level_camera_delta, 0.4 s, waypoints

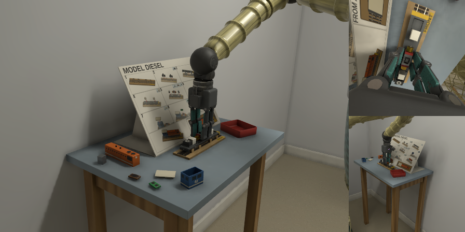R 94 340 919, 1 100 0, 79 -1 -61, 26. Camera 395, 0 30 95, 100 -1 0

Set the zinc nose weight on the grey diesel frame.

R479464469500509500500
